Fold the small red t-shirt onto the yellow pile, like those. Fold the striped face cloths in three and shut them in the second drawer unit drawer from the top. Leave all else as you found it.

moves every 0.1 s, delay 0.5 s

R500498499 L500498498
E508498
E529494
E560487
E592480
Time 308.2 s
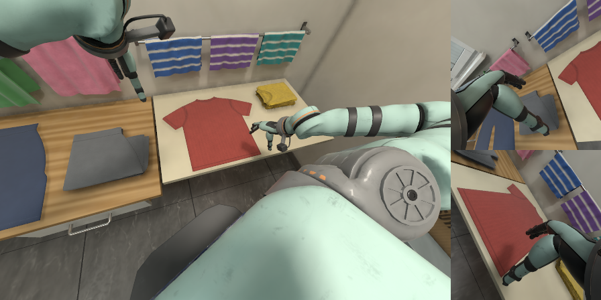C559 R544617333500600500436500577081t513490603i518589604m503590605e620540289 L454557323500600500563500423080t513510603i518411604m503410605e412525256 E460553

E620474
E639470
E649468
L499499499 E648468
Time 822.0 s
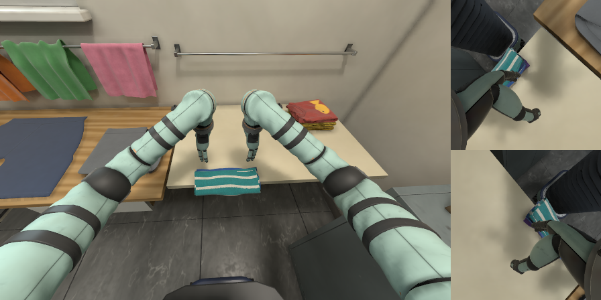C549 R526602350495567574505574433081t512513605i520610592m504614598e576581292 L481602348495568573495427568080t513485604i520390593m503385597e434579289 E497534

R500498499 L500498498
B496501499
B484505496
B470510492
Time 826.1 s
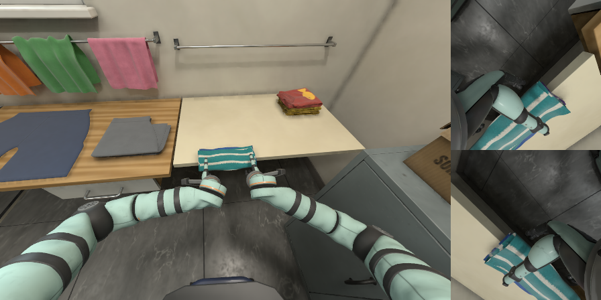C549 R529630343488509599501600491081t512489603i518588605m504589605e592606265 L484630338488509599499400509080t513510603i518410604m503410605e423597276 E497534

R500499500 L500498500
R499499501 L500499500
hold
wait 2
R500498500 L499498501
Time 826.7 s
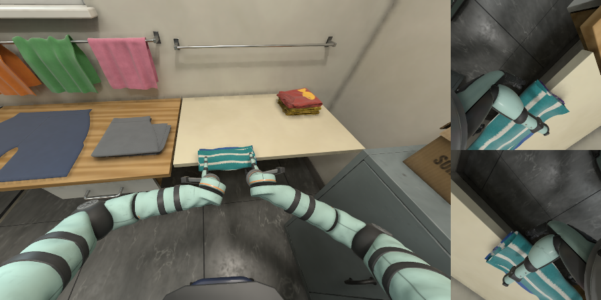C549 R529630344488509599501600491081t512489603i518588605m504589605e592606265 L484630338488509599499400509080t513510603i518410604m503410605e423597276 E497534

R500498502 L499498503
R499498504501500500500 L499498504
R498498506 L499498505
R499498507 L498498507
R499498506 L498498507
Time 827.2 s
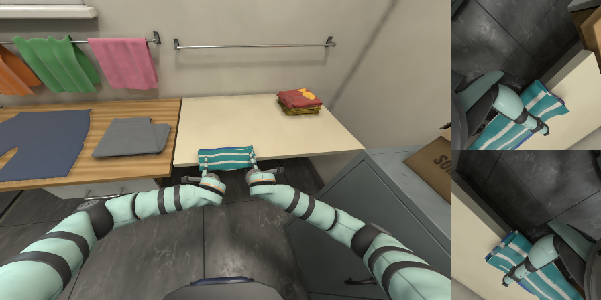C549 R528630344488509599501600491081t512489603i518588605m504589605e592606265 L484630339488509599499400509080t513510603i518410604m503410605e423597276 E497534

R499499504 L499498505
R499498503 L499498503
hold
hold
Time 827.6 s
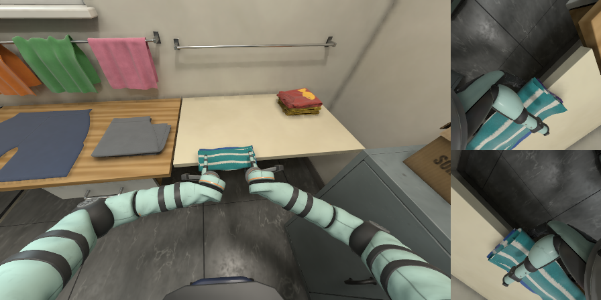C549 R528630347488508599501600492081t512489603i518588605m504589605e591605267 L483630342488509599499400509080t513510603i518410604m503410605e423596277 E497534

hold
R500499497t500505502i500495501m500495500 Lt500490501i500505501m500505500
R500499496i500495501 L500499498
Rt500505501i500497500m500496500 Li500506501m500505500
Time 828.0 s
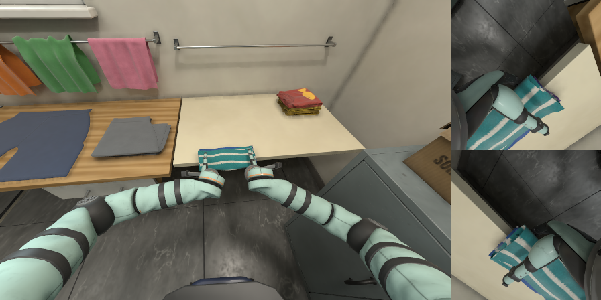C549 R528630349488508599501600492081t512489603i518588605m504589605e590605268 L483630344488509599499400509080t513510603i518410604m503410605e423595278 E497534

R500498499t500505500i500501499m500496500 L500498499t500494500i500506500m500505500
Rt500504500m500495500 Lt500493500i500505500m500505500
Rt500504500i500504499 Lt500493500i500505500m500505500
Rt500504500i500508498m500495500 Lt500493500i500505500m500505500
Rt500504500m500495500 Lt500493500i500505500m500505500
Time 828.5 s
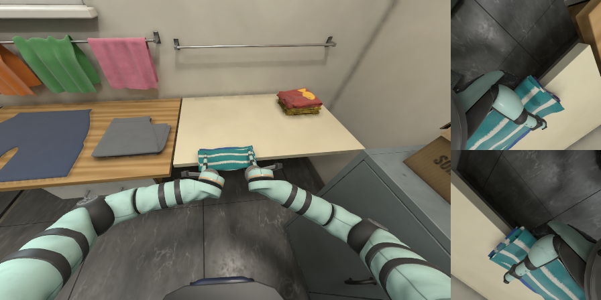C549 R528630348488508599501600492075t512494605i518580607m504585605e590605268 L483630343488509599499400509073t513501604i518416605m503415605e423595278 E497534

Rt500504500m500495500 Lt500494500i500505500m500505500
Rt500504500m500495500 Lt500495500i500505500m500505500
Rt500504500m500495500 Li500505500m500505500
Rt500504500m500495500 Lt500497500i500505500m500505500
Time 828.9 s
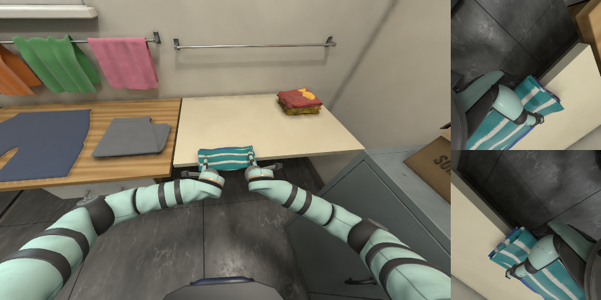C549 R528630348488508599501600492069t513500605i518582606m504580605e590605268 L483630343488509599499400509058t513493604i518423605m504421605e423595278 E497534

Rt500504500m500495500 Lt500497500i500505500m500505500
Rt500504500m500495500 Lt500497500i500505500m500505500
Rt500504500m500495500 Lt500497500i500505500m500505500
Rm500495500 Lt500497500i500505500m500505500
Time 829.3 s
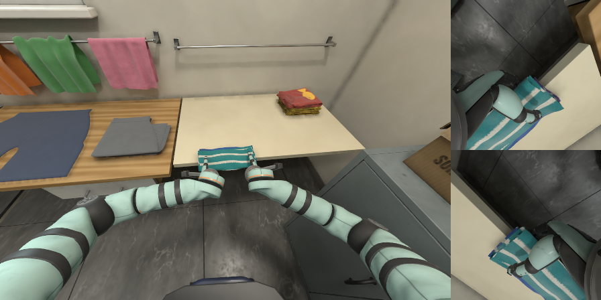C549 R528630348488508599501600492063t513504605i518587605m504573605e590605268 L483630343488509599499400509046t513487604i518429605m504427605e423595278 E497534

Rt500503500m500495500 Lt500497500i500505500m500505500
Rt500503500m500495500 Lt500497500i500505500m500505500
Rt500503500m500495500 Lt500497500i500505500m500505500
Rt500503500m500494500 Lt500497500i500505500m500505500
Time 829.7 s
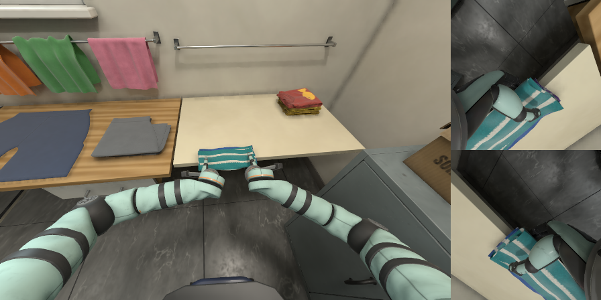C549 R528630348488508599501600492056t513509605i518587605m504567606e590605268 L483630343488509599499400509037t513484604i518435605m504433605e423595278 E497534

Rt500503500m500494500 Lt500497500i500505500m500505500
Rt500503500m500494500 Lt500496500i500505500m500505500
Rt500503500m500494500 Lt500496500i500506500m500505500
Rt500503500m500494500 Lt500496500i500506500m500505500
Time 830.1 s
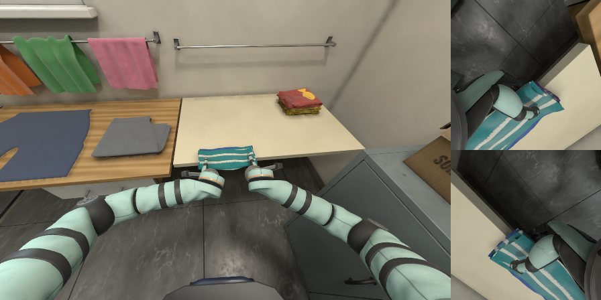C549 R528630348488508599501600492050t513512605i518587605m504561606e590605268 L483630343488509599499400509028t513481604i518441605m504440605e423595278 E497534

Rt500503500m500494500 Lt500496500i500506500m500505500
Rt500503500m500494499 Lt500495500i500507499m500505500
Rt500504500m500494499 Lt500494500i500508499m500506500
Rt500504500m500494500 Lt500493499i500508499m500506499
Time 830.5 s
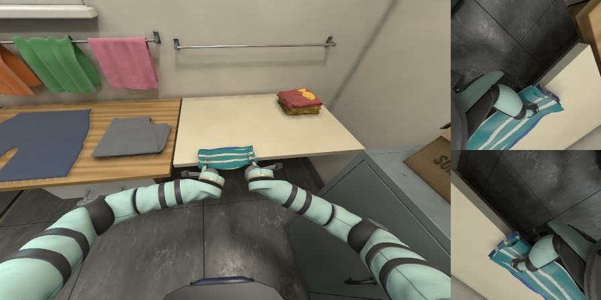C549 R528630348488508599501600492043t513515605i518587605m504554606e590605268 L483630343488509599499400509018t513477604i518447606m504445605e423595278 E497534

Rt500504500m500495500 Lt500497499i500503499m500507499
Rt500505500m500494500 Lm500507499
Rm500493499 Lm500507499
Rt500505500 Lm500507499
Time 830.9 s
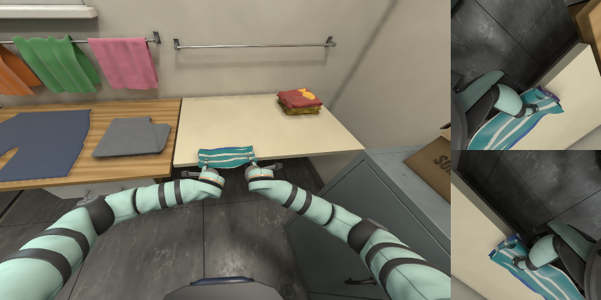C549 R528630348488508599501600492036t513519605i518587605m504548605e590605268 L483630343488509599499400509013t513477605i518451606m504450606e423595278 E497534

Rt500505499 Lt500493499i500504499m500502499
Rt500507499m500497498 Lt501486497i499508497m500504497
Ri500498501m500496498 Lt500495499i500505499m500503498
Rt500502499i500499500m500497498 Lt500492498
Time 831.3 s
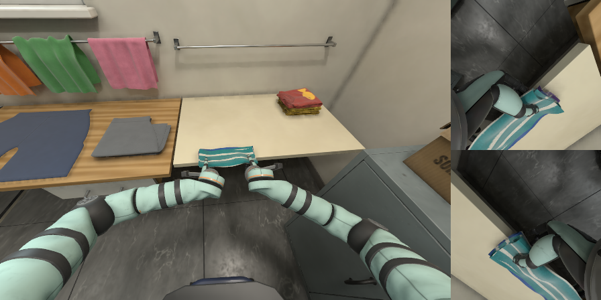C549 R528630348488508599501600492030t513522605i518587605m504543607e590605268 L483630343488509599499400509012t513478605i518452606m504456606e423595278 E497534

Rt500501499i500496500 Lt501484495i499509496m501506497
Ri500496500 Lt502475491i498514493m501509495
Rt500500499i500495500 Lt503473489i498516492m501511494
Ri500495500
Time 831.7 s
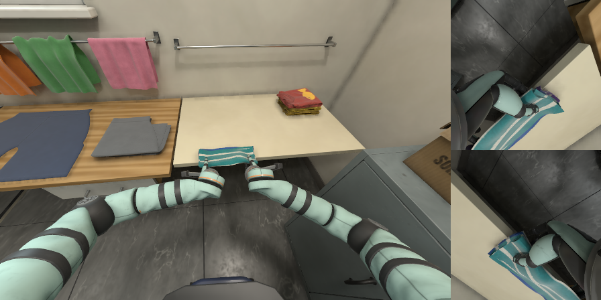C549 R528630348488508599501600492029t513524605i518587605m503543607e590605268 L483630343488509599499400509008t513476605i518454606m503457606e423595278 E497534

Rt499500500i500496500
Rt500499500i500496500
Ri500495500m500498499 Lt500492498i497502499m500504498
Lt501482495i496508497m501507497
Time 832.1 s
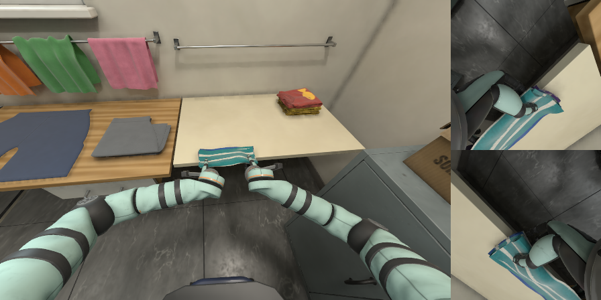C549 R528630348488508599501600492027t513522605i517581605m503542606e590605268 L483630343488509599499400509005t513474604i517455605m503457606e423595278 E497534

Ri500496500 Lt502474490i497514494m501510495
Ri500495500 Lt502473489i498516492
Ri500495500 Lt500489497i501505498m500505497
Ri500495500 Lt501481494i502510496m500508496
Ri500495500 Lt501473489i499515493m500511494
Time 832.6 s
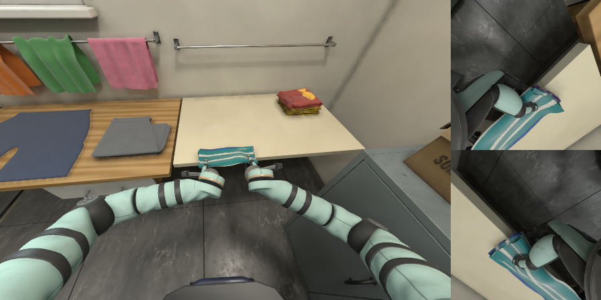C549 R528630348488508599501600492026t513519605i517574605m503541606e590605268 L483630343488509599499400509006t514474605i519455605m503457606e423595278 E497534

Ri500495500
Ri500495500
Ri500495500
Ri500495500
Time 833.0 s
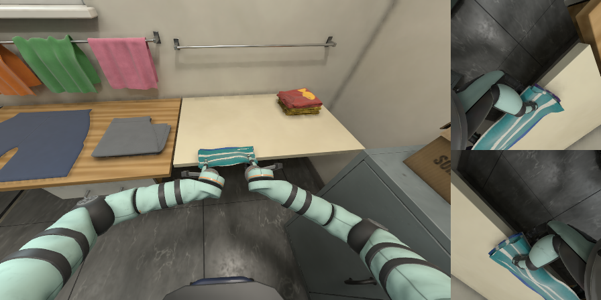C549 R528630348488508599501600492023t513519605i517569605m503541606e590605268 L483630343488509599499400509005t514473605i517454605m504456606e423595278 E497534

Ri500495500
Ri500495500
Ri500495500 Lt500473489
Ri500494500
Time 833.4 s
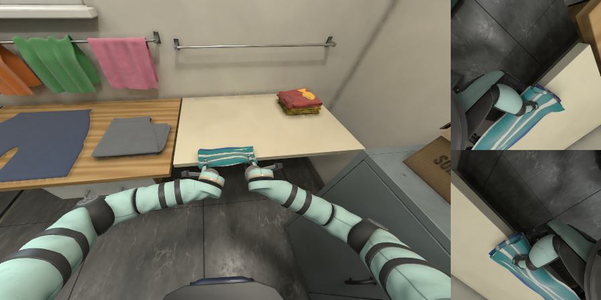C549 R528630348488508599501600492020t513519605i517563605m503541606e590605268 L483630343488509599499400509005t515473605i519455605m508456606e423595278 E497534

Ri500494500
Ri500494500
Ri500494500
Ri500494500
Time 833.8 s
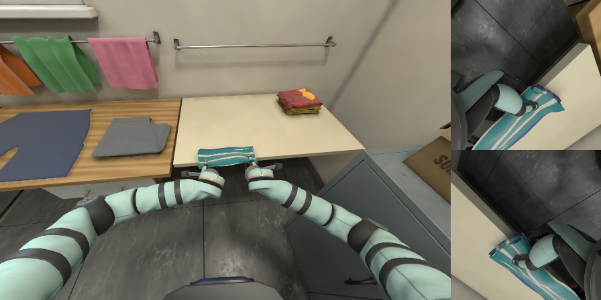C549 R528630348488508599501600492017t513519605i517557605m503541606e590605268 L483630343488509599499400509005t515473605i519455605m508456606e423595278 E497534

Ri500494500
Ri500493499
Ri500493498
Rt500510498i500494498m501496498
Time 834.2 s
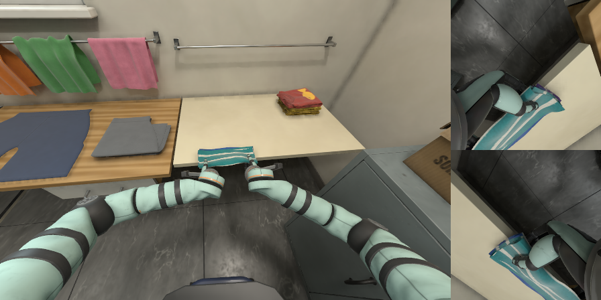C549 R528630348488508599501600492014t513519605i517550606m503541606e590605268 L483630343488509599499400509005t515473605i519455605m508456606e423595278 E497534

Rt501520496i499490496m501493497
Rt500504500i500498500m500498500
Rt501512497i499493497m500495497
Rt501507499i500497499m500497498
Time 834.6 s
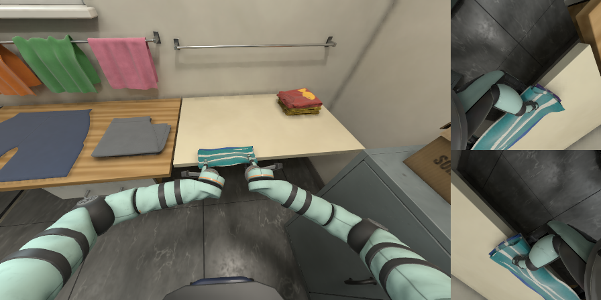C549 R528630348488508599501600492011t513519605i517543606m503541606e590605268 L483630343488509599499400509005t515473605i519455605m508456606e423595278 E497534

Rt502517496i499491497m500494497
Rt503525492i499486493m501492495
Rt503529490i498483492m501490495
hold
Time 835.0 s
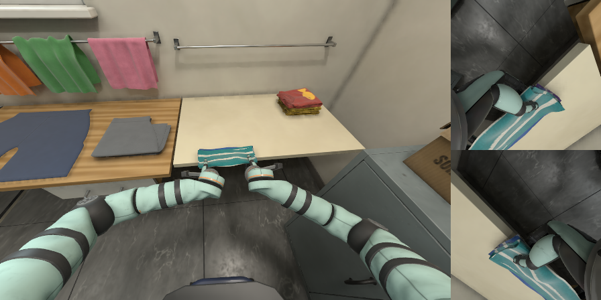C549 R528630348488508599501600492008t512521605i518541605m504541606e590605268 L483630343488509599499400509005t515473605i519455605m508456606e423595278 E497534

hold
Rt503529489i498483491
Ri497483491m500489494
hold
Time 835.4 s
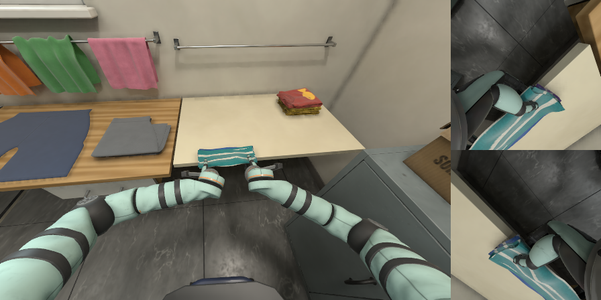C549 R528630348488508599501600492006t512522605i517541605m504540606e590605268 L483630343488509599499400509005t515473605i519455605m508456606e423595278 E497534

hold
Rt503530489m502490494
hold
hold
hold
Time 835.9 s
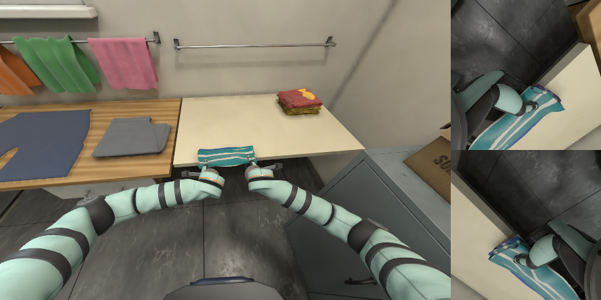C549 R528630348488508599501600492005t512522605i518540605m502540606e590605268 L483630343488509599499400509005t515473605i519455605m508456606e423595278 E497534

hold
hold
hold
hold
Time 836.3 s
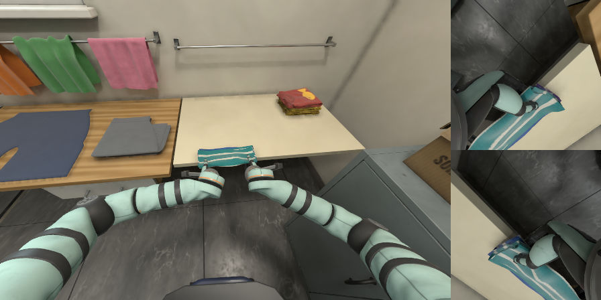C549 R528630348488508599501600492005t512523605i518540605m503540606e590605268 L483630343488509599499400509005t515473605i519455605m508456606e423595278 E497534

hold
R500496499 L500496499
R500494499 L500494499
R500491499 L499492499
R500490499 L499490499
R500489499 L500489499
R500489499 L500489499
R500489499 L500489499
R500489500 L500489499500499500500
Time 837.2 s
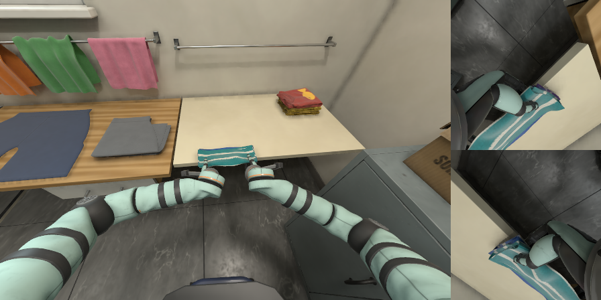C549 R528628348488508599501600492005t512523605i518540605m503540606e591605268 L483628343488509599499400509005t515473605i519455605m508456606e423594278 E497534

R499489500499500500500 L499489500
R499489501 L499489501499500500500
R499489502499500500500 L499489502
R499489502499500500500 L499489502499500500500
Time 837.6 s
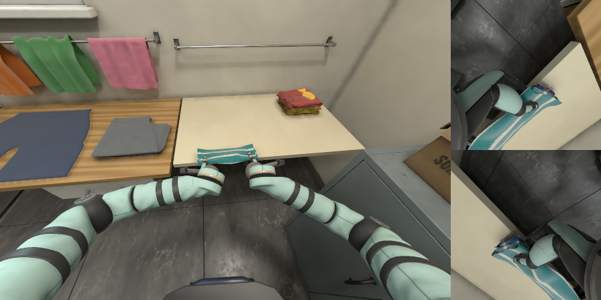C549 R528624348488508599501600492005t512523605i518540605m503540606e591604269 L483624343488509599499400509005t515473605i519455605m508456606e423593278 E497534

R500489502499500500500 L499490502
R500489503499500500500 L499490503499500500500
R499489503 L499490503
R499490503499500500500 L499489503
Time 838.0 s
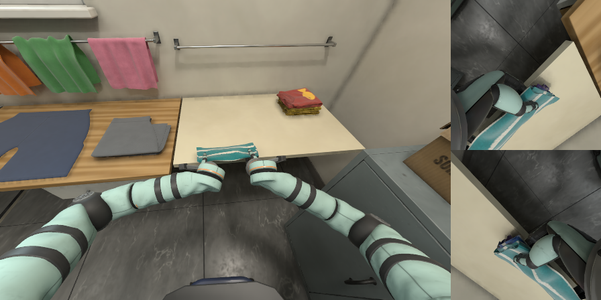C549 R528620349488510599501600490005t512523605i518540605m503540606e590602271 L483620344488510599499401510005t515473605i519455605m508456606e423592279 E497534

R499490503 L500489502499500500500
R500489502 L500489502
R500489502e496498504 L499490502
R499489502499500500500e495498504 L499490502
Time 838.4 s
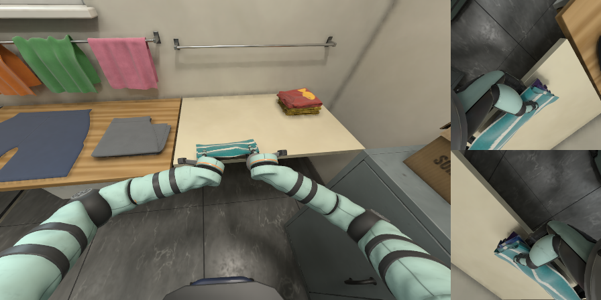C549 R527616350488511599501599489005t512523605i518540605m503540606e590601273 L483616346488512599499401512005t515473605i519455605m508456606e423590281 E497534

R499490502 L499489502
R500490502 L499489502499500500500
R500489503 L500489502
R499489502 L500490502
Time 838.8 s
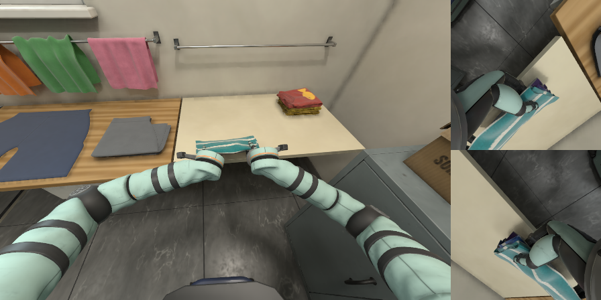C549 R527612352488512599501599488005t512523605i518540605m503540606e589599275 L482612347488513598499401513005t515473605i519455605m508456607e423588282 E497534

R499491501499500499500 L499492502
R500493501 L499493501
R500496500500500500500
hold
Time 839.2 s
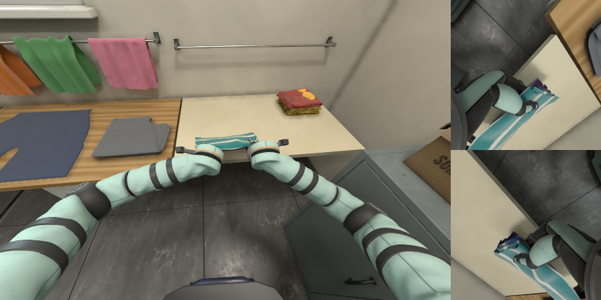C549 R527608354488513598501599487005t512523605i518540605m503540606e588598276 L482608349488514598499401514005t515473605i519455605m508456607e424586283 E497534

L500498499
hold
hold
hold
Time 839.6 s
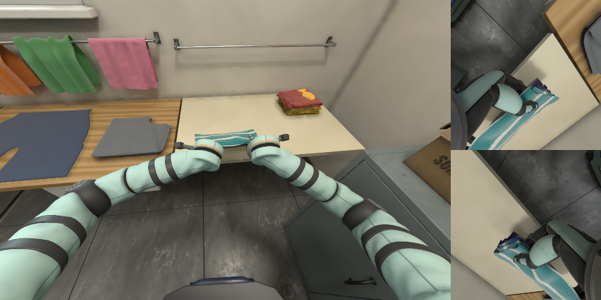C549 R527606354488514598502599486005t512523605i518540605m503540606e588597278 L482606350488514598499401513005t515473605i519455605m508456607e424585284 E497534

B499500501
B491501505
B477501512
B463501520
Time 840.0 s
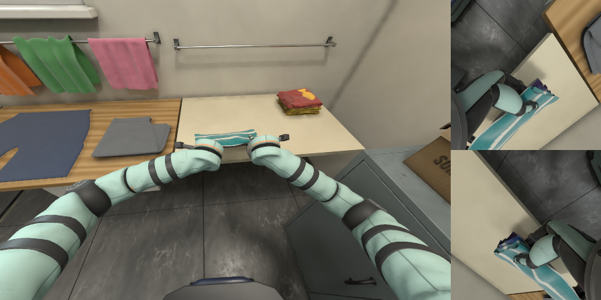C549 R527606354488514598501599486005t512523605i518540605m503540606e588597278 L482606350488514598499401513005t515473605i519455605m508456607e424585284 E497534

B452502526
B448502529
R499498499 B451501528
B458501523
B471501516
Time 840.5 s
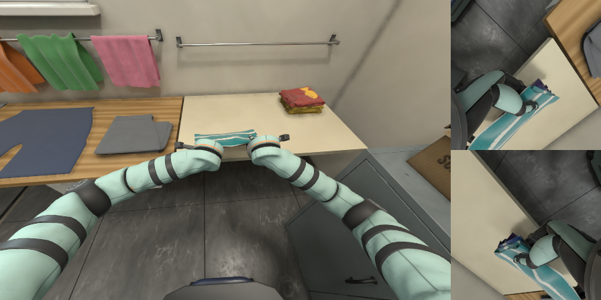C549 R527606353488514598502599486005t512523605i518540605m503540606e587596273 L482606348488514598499401514005t515473605i519455605m508456607e423585278 E497534

B487501508
B497500503
B500500505
B501500509
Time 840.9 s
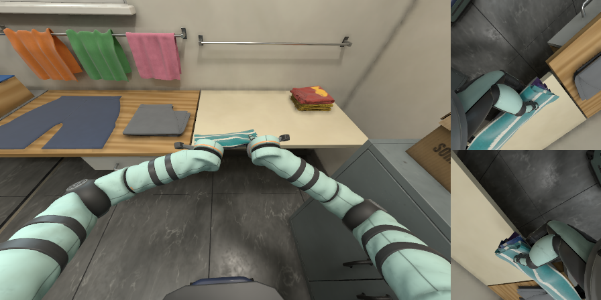C548 R527605355488513598502599487005t512523605i518540605m503540606e587597278 L482605350488513598499401513005t515473605i519455605m508456607e424585283 E497534

B501500513
B500500517
B500499522
B500499526
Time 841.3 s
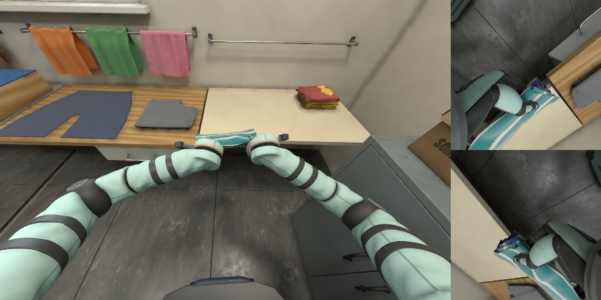C549 R527606355488514598502599486005t512523605i518540605m503540606e587597278 L482606350488514598499401514005t515473605i519455605m508456607e424585284 E497534

B500499529
B500499533
B500499537
B500499541
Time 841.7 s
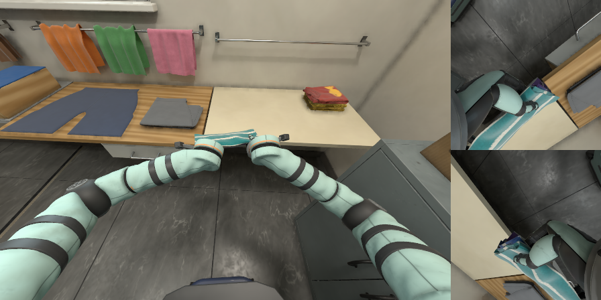C549 R527606354488514598502599486005t512523605i518540605m503540606e587597279 L482606350488513598499401513005t515473605i519455605m508456607e423585283 E497534

B500499545
B500499548
B500499551
B500499554
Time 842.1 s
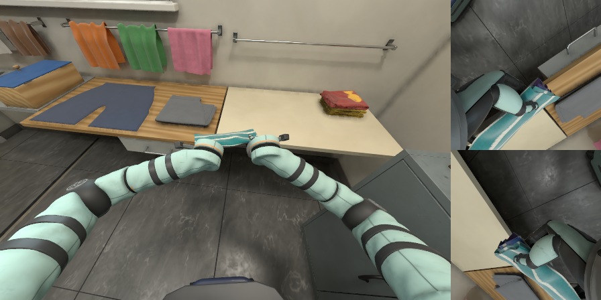C549 R527606354488514598501599486005t512523605i518540605m503540606e586597279 L482606350488514598499401513005t515473605i519455605m508456607e422585283 E497534

B500499558
B500499561
B500499563
B500498566
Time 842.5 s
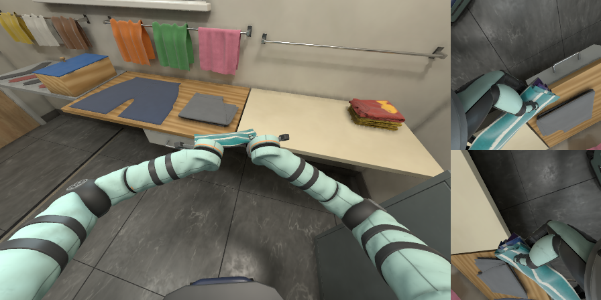C549 R527606354488514598501599486005t512523605i518540605m503540606e586597280 L482606350488514598499401513005t515473605i519455605m508456606e422585282 E497534

B500498569
B500499571
B500499573
B500498575
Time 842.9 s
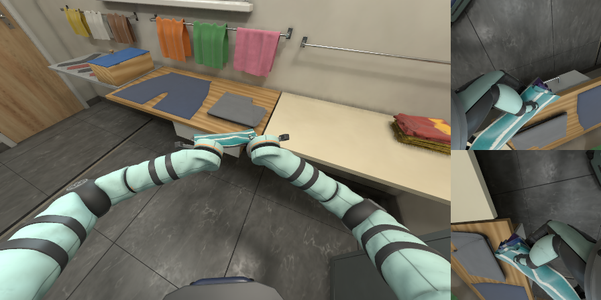C549 R527606354488514598502599486005t512523605i518540605m503541606e585597280 L482606350488514598499401513005t515473605i519455605m508456606e422585282 E497534

B500498577
B500498579
B500498581
B500498582
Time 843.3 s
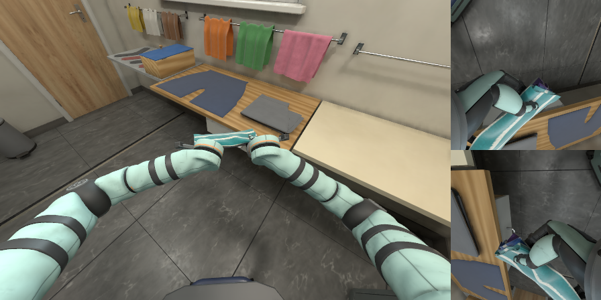C549 R527606354488514598501599486005t512523605i518540605m503541606e585597280 L482606350488514598499401513005t515473605i519455605m508456606e421585281 E497534

B500498583
B500498584
B500498585
B500498585
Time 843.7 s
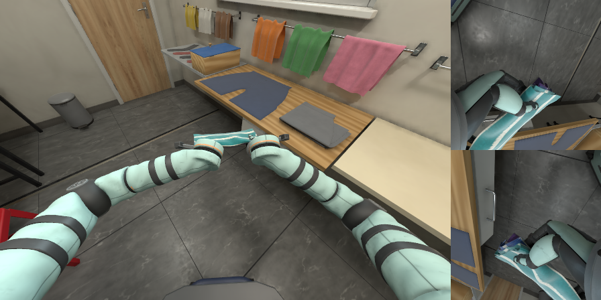C549 R527606354488514598502599486005t512523605i518540605m503541606e585597280 L482606350488514598499401514005t515473605i519455605m508456606e421585281 E497534

B500498586
B500498586
B500498586
B500498586
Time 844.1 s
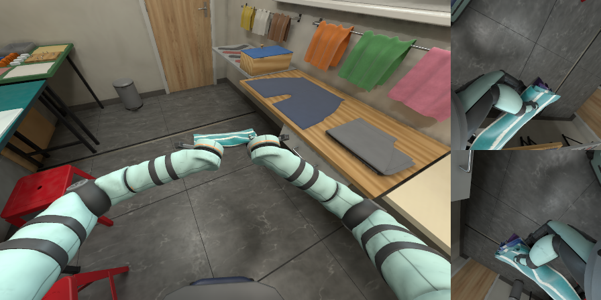C549 R527606354488514598502599486005t512523605i518540605m503541606e585597280 L482606349488514598499401514005t515473605i519455605m508456606e421585281 E497534

B501498585
B501498584
B500498584
B500499583
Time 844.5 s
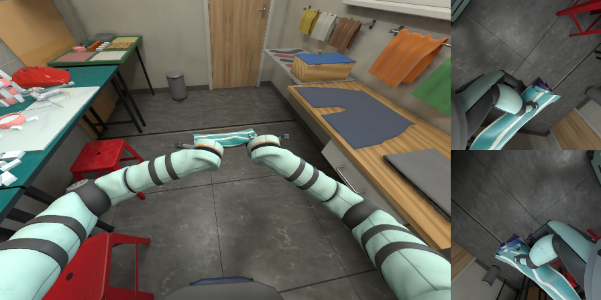C549 R527606354488514598502599486005t512523605i518540605m503541606e585597281 L482606349488514598499401514005t515473605i519455605m508456606e421585281 E497534

B500499582
B500498580
B500498578
B500498577
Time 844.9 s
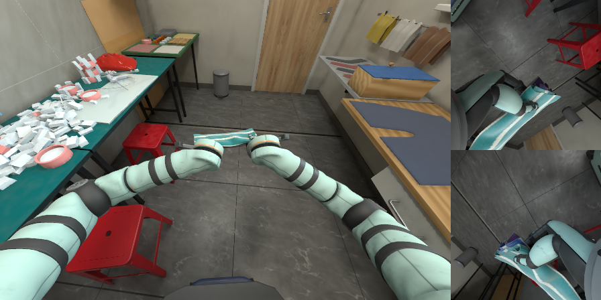C549 R527606354488514598502599486005t512523605i518540605m503541606e587597278 L482606350488514598499401514005t515473605i519455605m508456606e424585284 E497534

B500498576
B500499573
B500499570
B500498568
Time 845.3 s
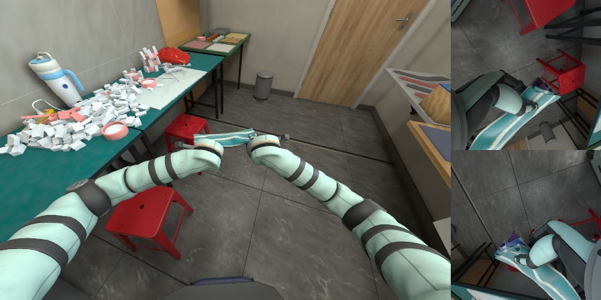C549 R527606354488514598502599486005t512523605i518540605m503541606e585597280 L482606350488514598499401514005t515473605i519455605m508456606e421585281 E497534

B500498566
B500499563
B500499560
B500499557
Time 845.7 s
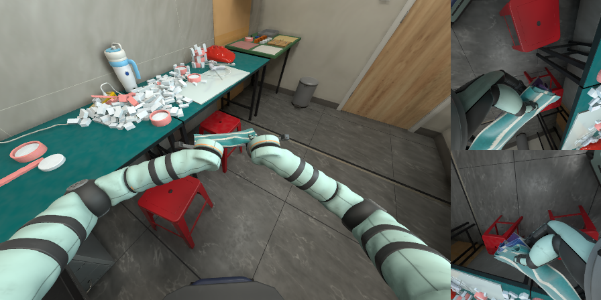C549 R527606354488514598501599486005t512523605i518540605m503541606e587597278 L482606350488514598499401514005t515473605i519455605m508456606e424585284 E497534

B500499554
B500499551
B500499548
B500499544
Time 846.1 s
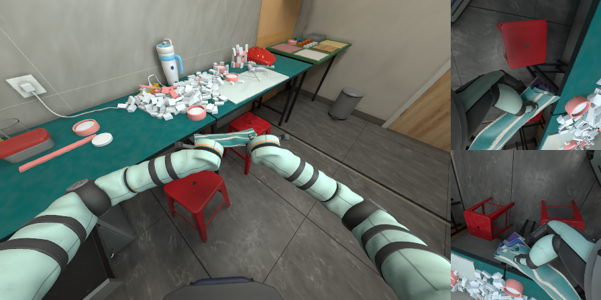C549 R527606354488514598501599486005t512523605i518540605m503541606e586597280 L482606350488514598499401514005t515473605i519456605m508456606e422585282 E497534

B500499540
B500499536
B500499533
B500499529
